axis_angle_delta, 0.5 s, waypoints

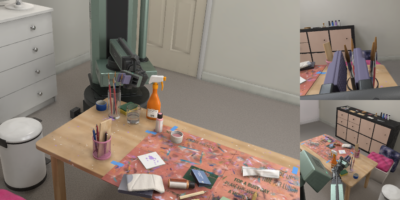R 615 -95 618, 69 -64 34, -70 -71 10, 15. Base. Camera 1941 -367 1225, -85 26 -46, 26 96 6

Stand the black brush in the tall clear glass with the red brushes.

position: -2.5 2.7 0.0; rotation: 0.54 -0.84 -0.11 0.1; gripper: 5.5
base: 0.0 0.0 0.0
